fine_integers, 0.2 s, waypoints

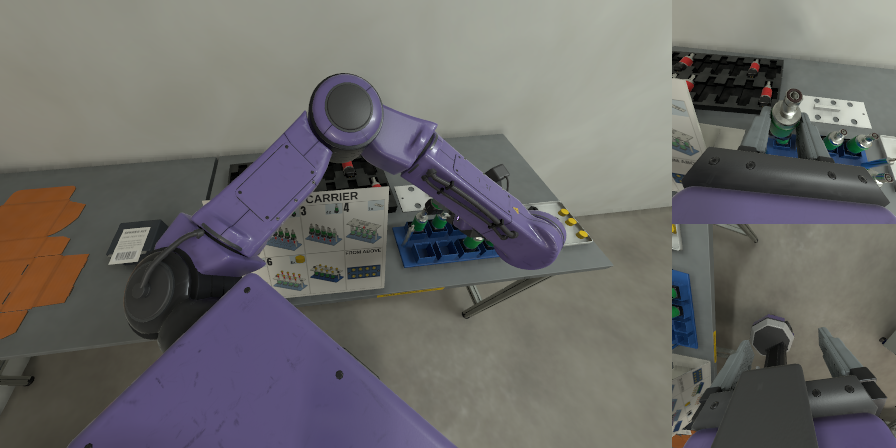R 459 -420 332, 0 0 -100, -33 -95 0, 94. L 551 59 242, 55 66 -51, 72 -69 -12, 37. Base. Head 38 56. Camera 107 43 668, 44 34 -83, 61 -79 0
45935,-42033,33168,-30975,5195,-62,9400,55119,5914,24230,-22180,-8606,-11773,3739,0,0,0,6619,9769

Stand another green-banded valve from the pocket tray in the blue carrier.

45921,-41978,33191,-30971,5193,-54,9400,56673,100,17819,-23398,-9468,-11521,2738,-9,-1,1,6599,9767
